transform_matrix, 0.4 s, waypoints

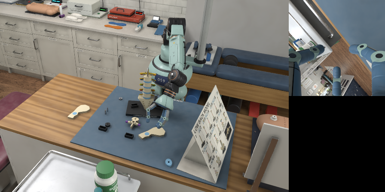R 761 153 172, 65 -20 -74, -14 92 -37, 57, tips 0 -37 147, 31 18 146, -31 18 146. Base. Camera 1756 451 1054, -77 -28 -57, -36 93 3
matrix: -0.749 -0.143 0.647 0.761 -0.345 0.918 -0.196 0.153 -0.566 -0.370 -0.737 0.172; gripper: 0.057; thumb: 0.000 -0.037 0.147; index: 0.031 0.018 0.146; middle: -0.031 0.018 0.146
base: 0.000 0.000 0.000

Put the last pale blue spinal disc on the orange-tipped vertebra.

matrix: -0.423 -0.536 0.730 0.798 -0.836 0.543 -0.086 0.200 -0.350 -0.646 -0.678 0.120; thumb: 0.000 -0.036 0.146; index: 0.032 0.018 0.147; middle: -0.032 0.018 0.146
